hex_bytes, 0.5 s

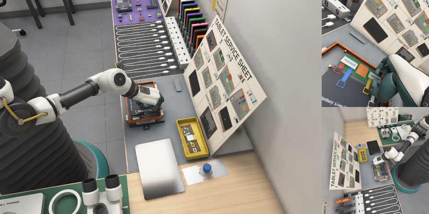R -48 759 632, 8 100 1, 98 -8 16, 6, tips 17 31 107, 18 60 109, 6 45 64, -10 42 58, -22 41 52. Base. Camera 1541, -1 77 64, 100 2 0

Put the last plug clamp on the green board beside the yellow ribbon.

8097FB805800800800D9F80078F81F7FC87D8198008008008017F3801800800800800800800
